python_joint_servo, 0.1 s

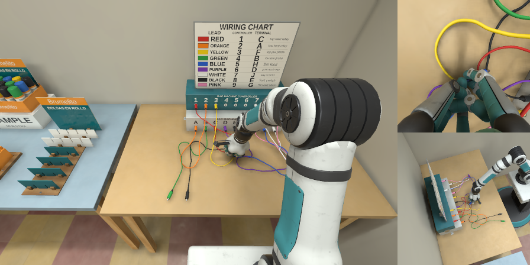R joints -1 23 116 9 31 38, 572 26 854, 17 8 -98, 70 -71 6, 17, tips 0 25 105, 12 -5 148, 7 11 147, 4 -11 125, 23 9 79. Torso joints 608. Base. Head 0 45. Camera 23 187 1557, 71 0 -71, 0 -100 0
arm.servo_j([-0.009, 0.406, 2.030, 0.163, 0.534, 0.665])
arm.gripper.move(0.017)
arm.move_thumb(0.000, 0.025, 0.105)
arm.move_index(0.012, -0.005, 0.148)
arm.move_middle(0.007, 0.011, 0.147)
arm.move_ring(0.004, -0.011, 0.125)
arm.move_little(0.023, 0.009, 0.079)
torso.move(0.608)
base.move(0.000, 0.000, 0.000)
head.move(0.001, 0.785)

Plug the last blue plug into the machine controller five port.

arm.gripper.move(0.021)
arm.move_thumb(0.000, 0.028, 0.099)
arm.move_index(0.005, -0.001, 0.145)
arm.move_middle(0.004, 0.004, 0.146)
arm.move_ring(0.012, -0.017, 0.113)
arm.move_little(0.021, 0.007, 0.092)
